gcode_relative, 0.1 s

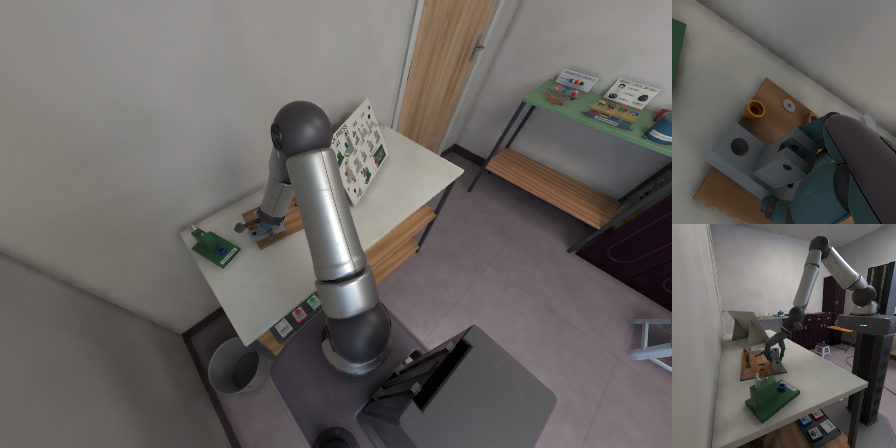R 579 -46 49, 0 0 -100, 99 -16 0, 31, tips 16 24 124, 21 70 125, 4 69 125, -12 68 122, -28 66 109. Base. Camera 0 106 804, 46 -39 -80, -65 -76 0

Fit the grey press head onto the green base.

G91 G1 X0.6 Y1.9 Z2.6 A-0.1 B0.1 C1.3 S16.2
